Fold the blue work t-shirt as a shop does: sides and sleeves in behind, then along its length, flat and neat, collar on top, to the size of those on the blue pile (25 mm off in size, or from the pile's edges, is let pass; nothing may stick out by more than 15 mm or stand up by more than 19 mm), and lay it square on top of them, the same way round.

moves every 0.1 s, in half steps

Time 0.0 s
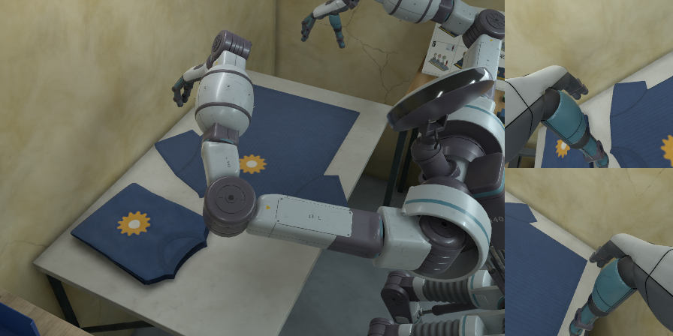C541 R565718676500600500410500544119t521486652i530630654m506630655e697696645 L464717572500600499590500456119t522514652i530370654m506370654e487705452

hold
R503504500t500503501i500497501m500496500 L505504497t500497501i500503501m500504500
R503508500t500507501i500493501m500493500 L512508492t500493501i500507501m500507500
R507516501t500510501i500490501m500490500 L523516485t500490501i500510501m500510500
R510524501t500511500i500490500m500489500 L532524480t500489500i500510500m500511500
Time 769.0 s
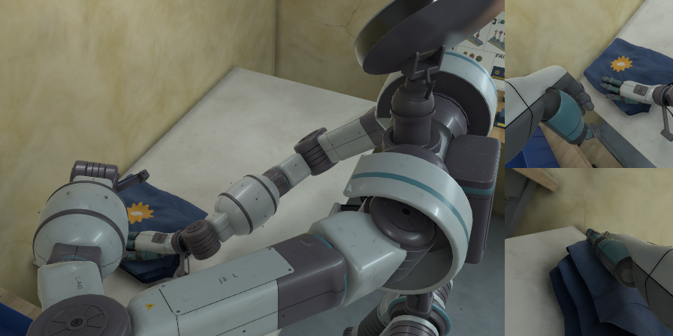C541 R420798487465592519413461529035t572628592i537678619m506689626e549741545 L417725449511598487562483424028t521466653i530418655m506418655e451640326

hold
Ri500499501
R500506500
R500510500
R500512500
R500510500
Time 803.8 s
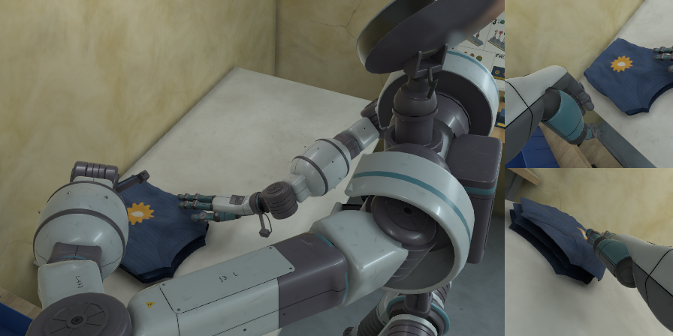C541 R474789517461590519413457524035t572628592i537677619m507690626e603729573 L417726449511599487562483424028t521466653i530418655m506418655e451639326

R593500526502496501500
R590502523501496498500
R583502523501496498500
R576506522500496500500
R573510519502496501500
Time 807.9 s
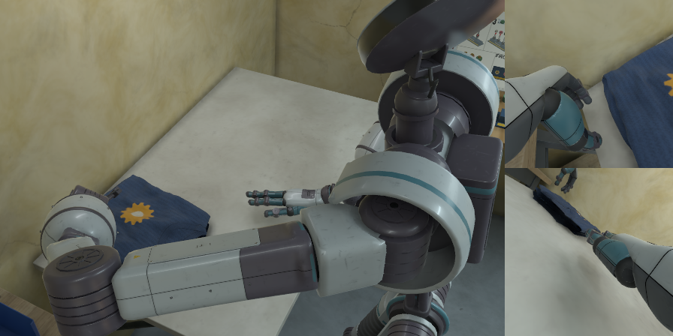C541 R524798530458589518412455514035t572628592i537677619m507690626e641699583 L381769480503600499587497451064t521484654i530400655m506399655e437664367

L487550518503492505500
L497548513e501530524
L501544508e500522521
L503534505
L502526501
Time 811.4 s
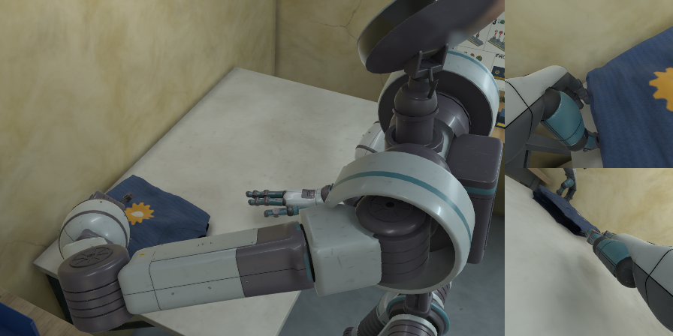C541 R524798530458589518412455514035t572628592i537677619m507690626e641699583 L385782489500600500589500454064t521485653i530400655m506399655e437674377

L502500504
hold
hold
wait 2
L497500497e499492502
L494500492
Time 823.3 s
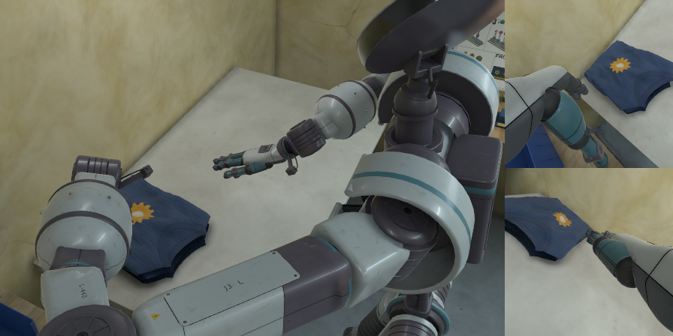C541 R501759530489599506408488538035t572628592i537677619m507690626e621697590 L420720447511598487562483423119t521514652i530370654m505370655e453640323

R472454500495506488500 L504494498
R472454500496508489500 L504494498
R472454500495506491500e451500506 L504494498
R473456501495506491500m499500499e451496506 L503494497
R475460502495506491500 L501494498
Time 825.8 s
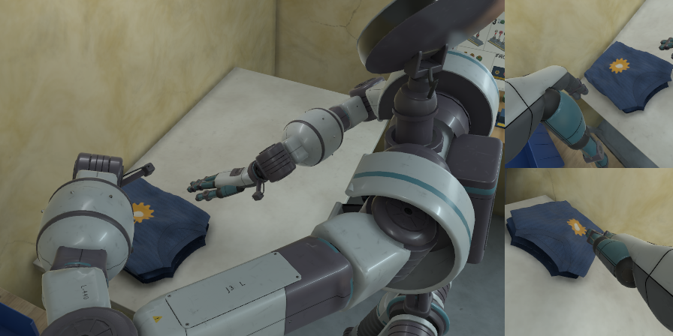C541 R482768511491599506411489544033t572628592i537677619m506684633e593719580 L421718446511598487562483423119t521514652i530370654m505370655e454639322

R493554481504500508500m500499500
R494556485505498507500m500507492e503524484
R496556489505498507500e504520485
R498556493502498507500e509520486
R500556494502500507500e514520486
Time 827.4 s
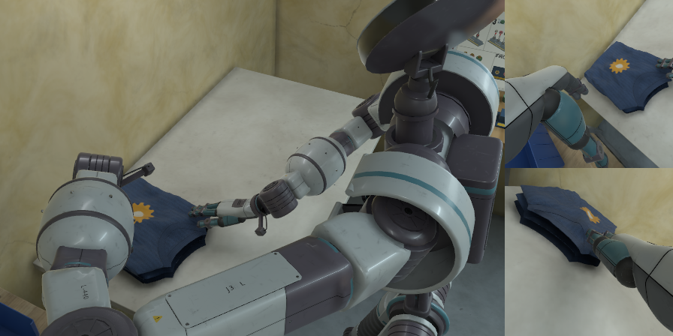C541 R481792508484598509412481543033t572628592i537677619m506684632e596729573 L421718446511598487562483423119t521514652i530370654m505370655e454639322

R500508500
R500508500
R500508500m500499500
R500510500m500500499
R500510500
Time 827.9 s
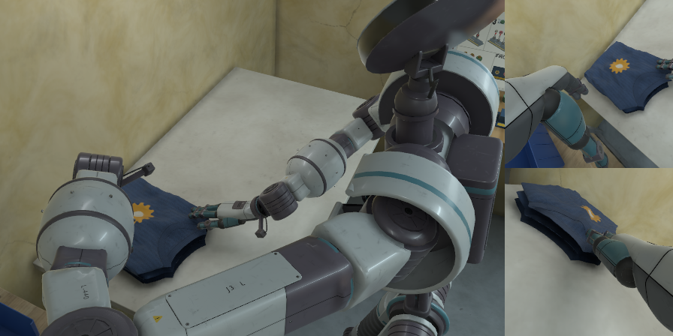C541 R481793508483598510412481543033t572628592i537677619m506685631e596730572 L421718446511599487562483423119t521514652i530370654m505370655e454639322

R500500500m500506492
Rm501501497
Rm501506490
Rm501502494
Rm500504491
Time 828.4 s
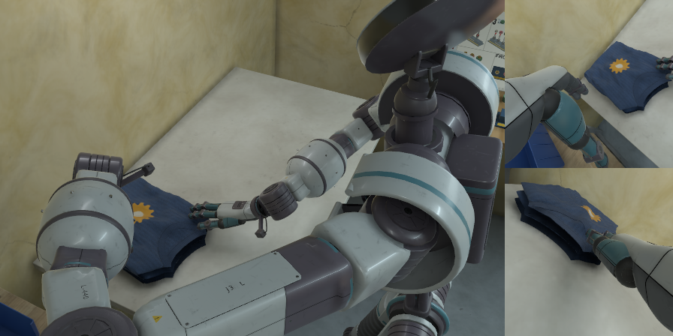C541 R481793508484598509412481543035t572628592i537677619m507689624e596730572 L421718446511598487562483423119t521514652i530370654m505370655e454639322

Rm500501499
Rm500501502
Rm500500502
Rm500498503
hold
hold
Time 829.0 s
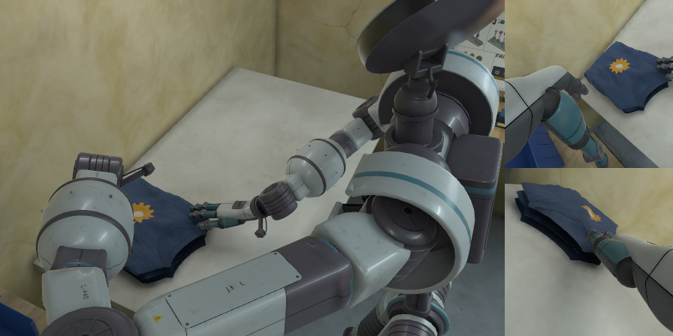C541 R481793508484598509412481543035t572628592i537677619m507690626e596730572 L421718446511598487562483423119t521514652i530370654m505370655e454639322

hold
R500502500
R500506500
R500510500
R500510500
R500510500
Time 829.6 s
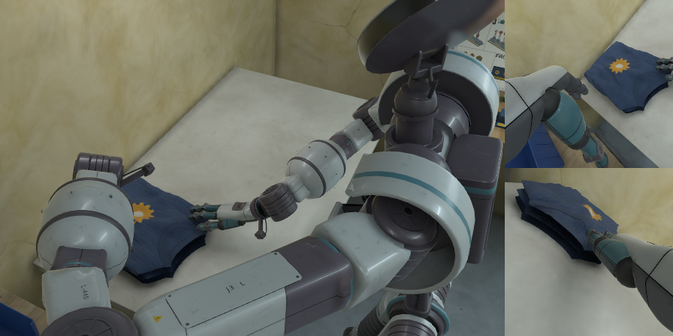C541 R481795508484598509412481543036t572628592i537677619m507690625e596730572 L421718446511598487562483423119t521514652i530370654m505370655e454639322

R501510498
R501510498
R502510501m499498502
Ri500500501m499497503
R500500500500500500500m499497504
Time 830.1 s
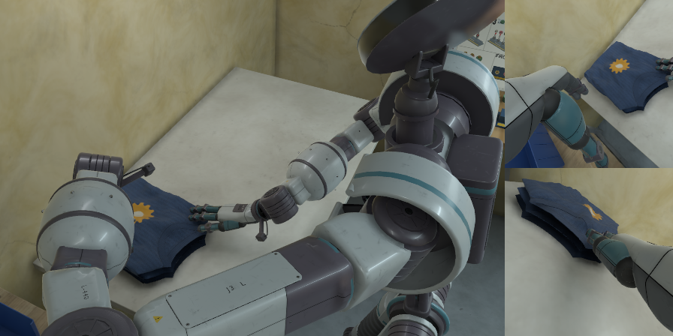C541 R481796508482598510412480543037t572628592i538678618m506692623e597731571 L421718446511598487562483423119t521514652i530370654m505370655e454639322

R500498500498500499500i500499502m499496505
Rm500496505
R499500502498500496500
R500502500i500500499m500496504
hold
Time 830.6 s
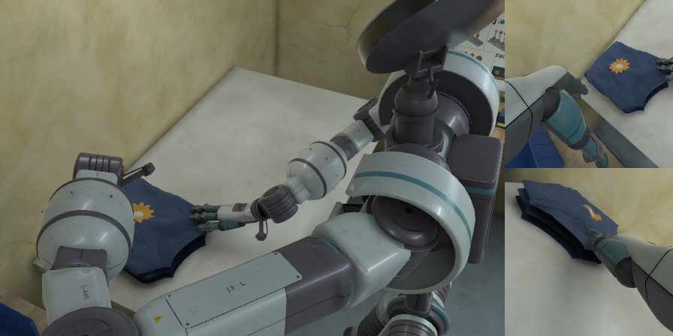C541 R481795508482598510412480543035t572628592i537677620m506690625e597731571 L421718446511598487562483423119t521514652i530370654m505370655e454639322

Rm500497504
R500504497m500497505
R498502496
R495502496i500500501m500496505
Rm500498502
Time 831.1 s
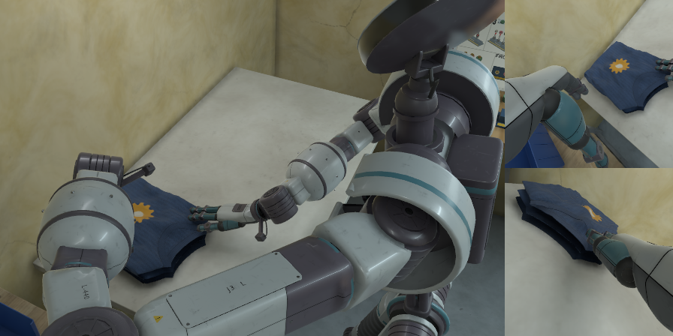C541 R480795508482598510412479543036t572628592i538678619m505690626e597731571 L421718446511599487562483423119t521514652i530370654m505370655e454639322

R495504496m501499501
R495504496m502498501
R494504495498498496500i500500499m502496503
hold
R498502496i500500499m503496504
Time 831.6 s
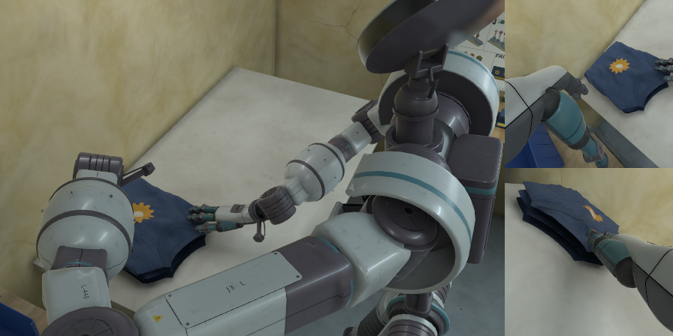C541 R479795507483598510412480543036t572628592i537678619m504690625e595732570 L421718446511598487562483423119t521514652i530370654m505370655e454639322

hold
Ri500500501m504496504
R500504497m504496505
hold
Ri500499500
Ri500501499m504496505
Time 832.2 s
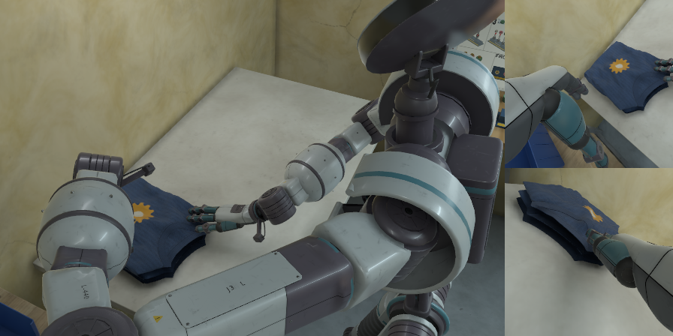C541 R479795507482598510412480543035t572628592i537678620m505690625e595732570 L421718446511598487562483423119t521514652i530370654m505370655e454639322

Ri500499500
Ri500499500
Ri500499501
hold
R498504496
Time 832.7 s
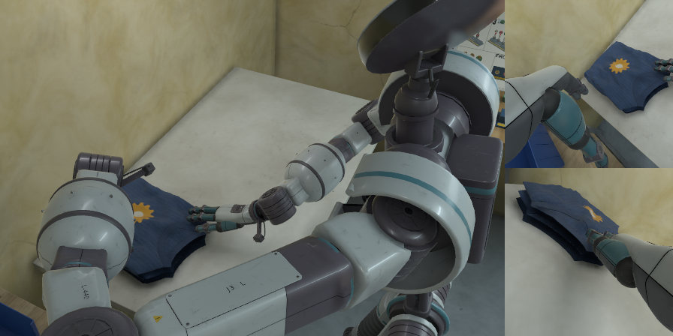C541 R479795507482598510412480543035t572628592i537678619m506690626e595732570 L421718446511598487562483423119t521514652i530370654m505370655e454639322

hold
R497502495
hold
hold
R498504496
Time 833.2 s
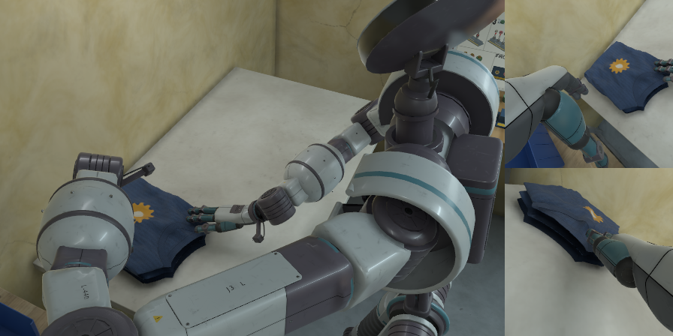C541 R479795506482598510412480543035t572628592i537677619m506689626e595732570 L421718446511598487562483423119t521514652i530370654m505370655e454639322

hold
hold
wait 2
R500496497
R500488497
R500476497498498496500m503497504
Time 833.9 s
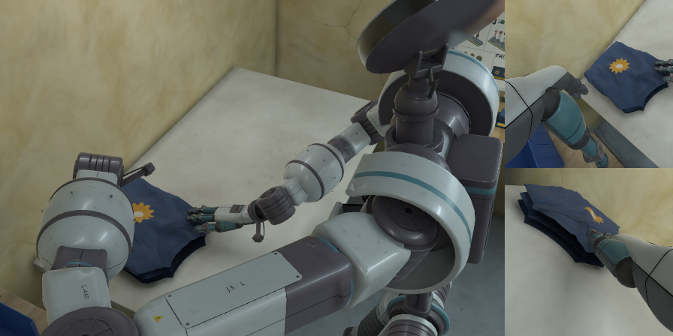C541 R479794506483598510412480543035t572628592i537677620m508688627e595732570 L421718446511598487562483423119t521514652i530370654m505370655e454639322

R498466499
R499456502495500496500m500500501e490480515
R500448503495500496500m498502497e489476519
R500446503495500496500m497503496
R502450504497500495500
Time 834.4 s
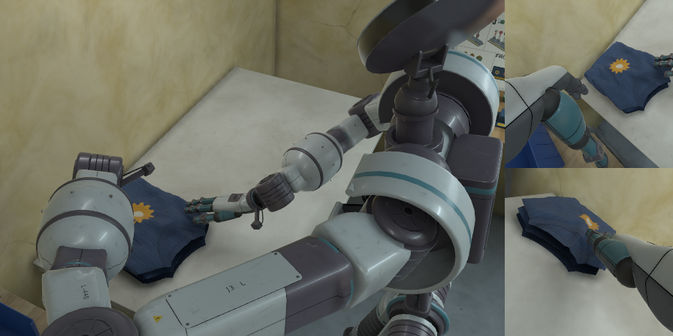C541 R479783506485599507411484543035t572628592i537677620m508688628e593728573 L421718446511598487562483423119t521514652i530370654m505370655e454639322

R502450507497500495500
R504450508497500495500
R505450512497502495500
R507452514498502493500e492474519
R509452518498502493500e495468522
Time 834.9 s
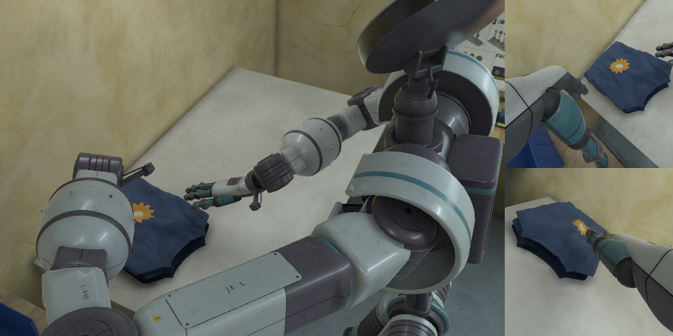C541 R480771508490599504411489544035t572628592i537677620m506690626e591723577 L421718446511598487562483423119t521514652i530370654m505370655e454639322

R509452521e499468523
R511454525497502495500
R514454527497502495500
R514452530498502493500
R515454531498500493500
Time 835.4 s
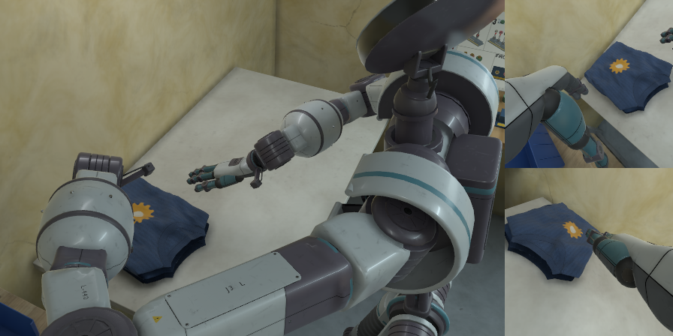C541 R483759514494600503411494546035t572628592i537677620m506690626e593715582 L421718446511599487562483423119t521514652i530370654m505370655e454639322

R516458534497500495500
R518458538497502495500
R520458538497502495500
R519458540497500495500
R518464538498500496500e526452522
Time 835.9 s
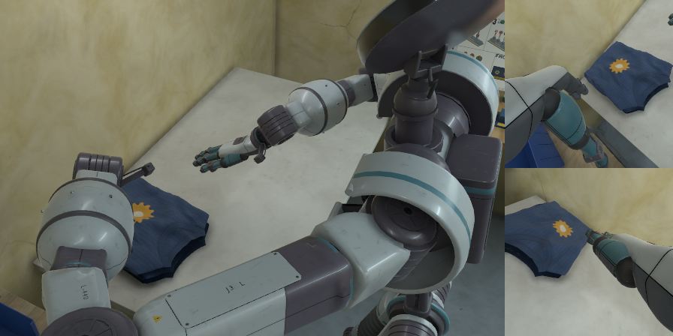C541 R488748523499600500411499546035t572628592i537677620m506690626e599705588 L421718446511598487562483423119t521514652i530370654m505370655e454639322

R516470534498502496500
R512478526
R510486519500500497500
R507492511
hold
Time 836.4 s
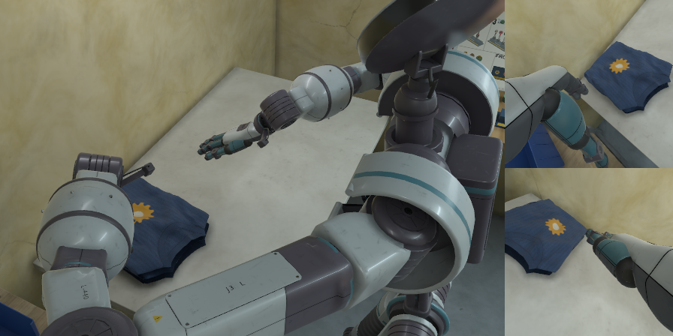C541 R491743530501600499412501547035t572628592i537677620m506690626e604698591 L421718446511598487562483423119t521514652i530370654m505370655e454639322

hold
hold
hold
hold
hold
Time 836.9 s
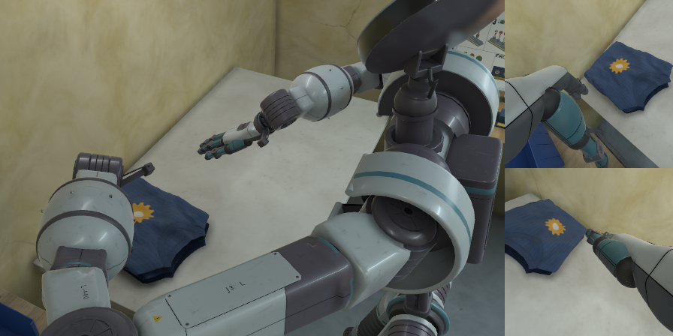C541 R491743530501600499412501547035t572628592i537677620m506690626e603698591 L421718446511598487562483423119t521514652i530370654m505370655e454639322

hold
hold
hold
hold
hold
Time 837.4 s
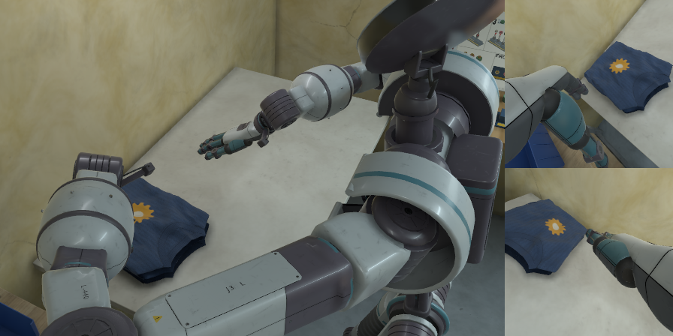C541 R491743530501600499412501547035t572628592i537677620m506690626e603698591 L421718446511598487562483423119t521514652i530370654m505370655e454639322

done
